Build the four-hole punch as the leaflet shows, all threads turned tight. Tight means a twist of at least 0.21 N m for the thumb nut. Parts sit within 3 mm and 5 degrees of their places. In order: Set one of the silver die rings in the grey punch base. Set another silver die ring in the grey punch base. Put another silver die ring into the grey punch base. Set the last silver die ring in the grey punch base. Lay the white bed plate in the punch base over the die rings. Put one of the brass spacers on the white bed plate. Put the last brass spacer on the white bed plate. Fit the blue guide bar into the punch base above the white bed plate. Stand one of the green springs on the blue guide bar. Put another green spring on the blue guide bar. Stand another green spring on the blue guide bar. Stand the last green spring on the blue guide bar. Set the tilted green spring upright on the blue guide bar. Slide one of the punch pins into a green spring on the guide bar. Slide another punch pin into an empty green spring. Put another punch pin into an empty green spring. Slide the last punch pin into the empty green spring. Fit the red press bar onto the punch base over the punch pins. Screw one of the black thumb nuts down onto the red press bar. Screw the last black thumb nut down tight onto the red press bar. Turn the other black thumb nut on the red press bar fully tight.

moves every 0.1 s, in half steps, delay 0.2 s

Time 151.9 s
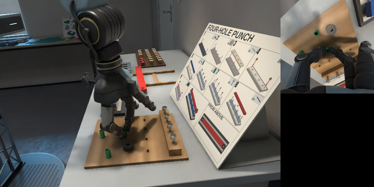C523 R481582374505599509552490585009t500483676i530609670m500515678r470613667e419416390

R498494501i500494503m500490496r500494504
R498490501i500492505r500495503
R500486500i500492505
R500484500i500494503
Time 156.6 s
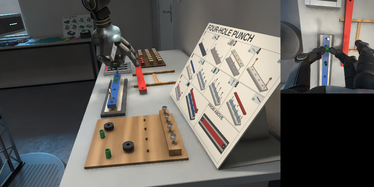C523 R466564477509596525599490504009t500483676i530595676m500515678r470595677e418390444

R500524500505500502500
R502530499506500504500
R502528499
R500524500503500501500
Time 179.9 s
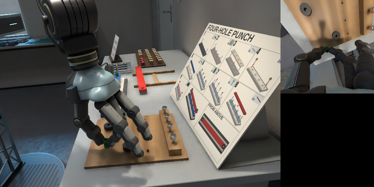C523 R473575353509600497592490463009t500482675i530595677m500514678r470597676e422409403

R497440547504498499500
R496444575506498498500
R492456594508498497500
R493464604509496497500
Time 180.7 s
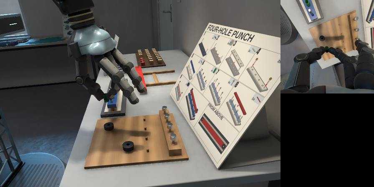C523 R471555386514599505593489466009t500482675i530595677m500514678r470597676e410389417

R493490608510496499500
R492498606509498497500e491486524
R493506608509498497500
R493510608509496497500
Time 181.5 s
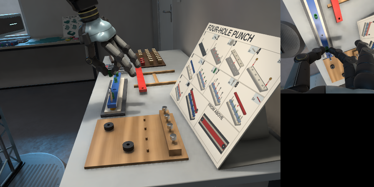C523 R468555429516597517594490468009t500482675i530595677m500514678r470597676e407383426

R498536520
R499532504
R500520500
R499510498
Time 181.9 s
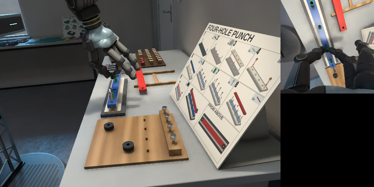C523 R467563438517597519594490469009t500482675i530595677m500514678r470597676e411388422

hold
hold
R500498500
hold
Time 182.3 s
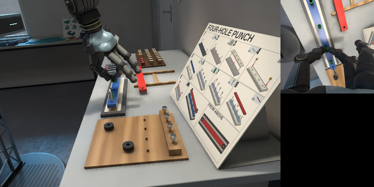C523 R467564438517597520594490469009t500482675i530595677m500514678r470597676e412389421

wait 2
R500512500503498501500
R503524501506498504500
R503530501506500504500
R503528501503500503500
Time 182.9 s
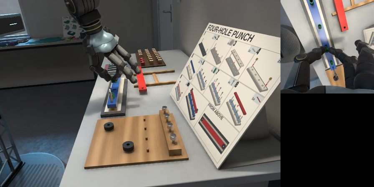C523 R467566438515596522595492469009t500482675i530595677m500514678r470597676e414392419

R500522500503500501500
R499518498
R499512498
R499508498
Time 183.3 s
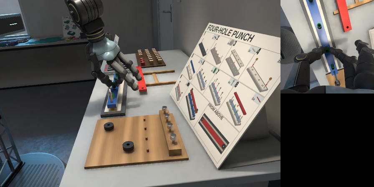C523 R467571438514596524595494469009t500482675i530595677m500514678r470597676e417396417

R499504498
R499502496498500501500
R498502501492500503500
R499502504487500505500
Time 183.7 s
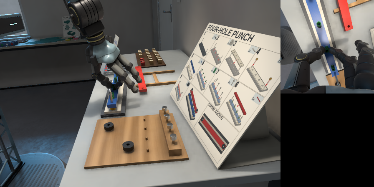C523 R467573437514596524595494469009t500482675i530595677m500514678r470597676e418397415

R501502508483500506500
R503502508481500507500
R503502508480500505500
R503504508480500505500e515502599
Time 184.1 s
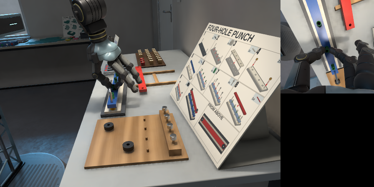C523 R467573438510599513595494470009t500482675i530595677m500514678r470597676e422395433

R501502504485500505500e513504587
R501502502489500504500
hold
R501502502496500501500
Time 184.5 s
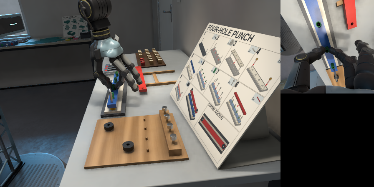C523 R468573439508600503595494470009t500482675i530595677m500514678r470597676e423395447

hold
Rt500506498m500493498r500501499
hold
hold
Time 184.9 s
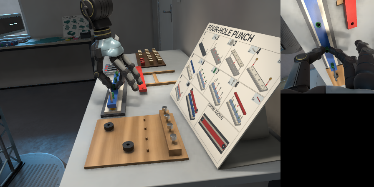C523 R468573439507600501595494471009t500482675i530595677m500514678r470597676e424396453

Rt500504499m500495499r500499500
Rt500501500m500499500r500499501
Rt500499500m500500499
Rt500499500m500500499
Rt500498500m500500499
Rt500498500m500501500
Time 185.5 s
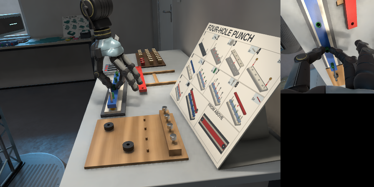C523 R468573439507600500595494471010t500482676i530595677m500516678r470597676e424396453

Rt500496500m500504500
hold
Ri500511494m500504500r500511494
Ri500519490r500515491
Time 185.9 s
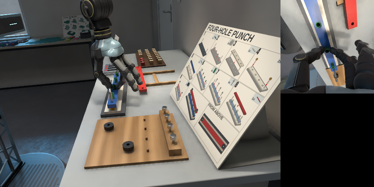C523 R468573439507600501595494471016t500479676i530595677m500518678r470597676e424396453

Ri500523486r500515491
Rr500513491
Ri500507494r500511491
Ri500505496r500506495
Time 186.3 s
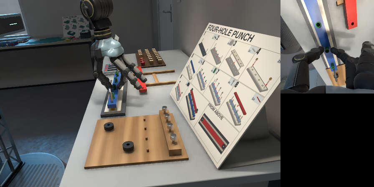C523 R468573439507600501595494471020t500477676i530616665m500521678r470612667e424396453

Ri500505496r500505496
R500494500r500504497
R500482500i500505496r500505496
R499468509502498499500i500504496r500505495
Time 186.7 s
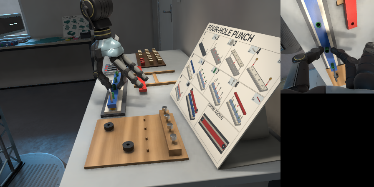C523 R468573439507600501595494471021t500477676i530620661m500521678r470618663e424396453

R497454528503492497500i500503497
R497450554507486496500i500504497r500504496
R495462584513480494500r500503497
R495476601516474492500i500503497r500503497
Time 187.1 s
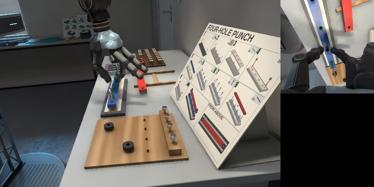C523 R467566443508600503596493474021t500477676i530621660m500521678r470620661e420391454

R496480605517474494500i500501499
R497482601518474496500r500503497
R496488592516478499500r500503497
R498500568515482499500r500503497
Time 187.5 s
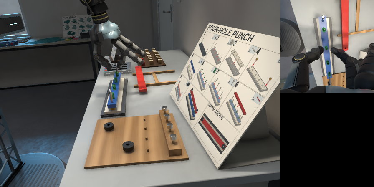C523 R466560465511598515599490491021t500477676i530625657m500521678r470619662e414385450

R499520540r500503497
R501534516504496501500
R500530506r500505496
R500518500
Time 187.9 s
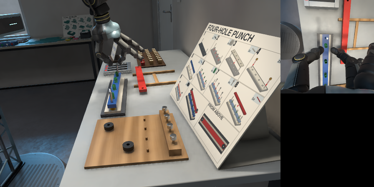C523 R466563478509597523599490502021t500477676i530625657m500521678r470616665e417389446

hold
Rr500505496
Rr500505496
hold
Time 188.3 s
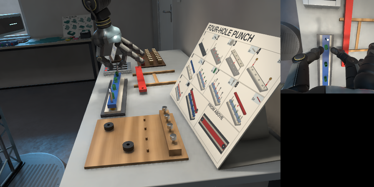C523 R466565478509597524599490502021t500477676i530625657m500521678r470621660e419391444

hold
Rr500502498
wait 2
R500512500
R500524500
R502530499
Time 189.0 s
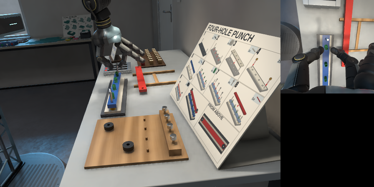C523 R466565478509597524599490502021t500477676i530625657m500521678r470623659e419391444

R502528499
R499522498
R499514498
hold
